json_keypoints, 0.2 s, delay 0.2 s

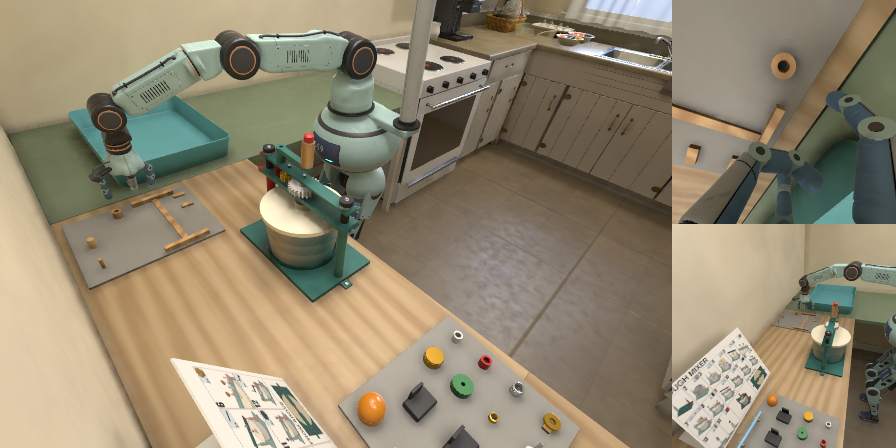R 681 -156 46, 0 -12 -99, -4 -99 12, 88, tips 0 27 100, 62 23 148, -54 31 147. Base. Camera 828 817 661, -55 -53 -64, -74 67 7
{"arm": {"points": [680.9, -141.5, 165.6, 682.7, -102.1, 40.2, 678.8, -209.0, 52.8], "thumb": [0.0, 27.5, 100.0], "index": [61.8, 23.1, 147.5], "middle": [-53.7, 31.0, 146.6]}, "base": [0.0, 0.0, 0.000]}

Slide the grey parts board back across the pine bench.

{"arm": {"points": [680.9, -140.7, 134.1, 683.0, -102.4, 8.4, 678.2, -208.9, 21.8], "thumb": [0.0, 27.3, 100.0], "index": [61.4, 22.6, 147.2], "middle": [-54.1, 30.4, 146.6]}, "base": [0.2, -0.1, 0.000]}
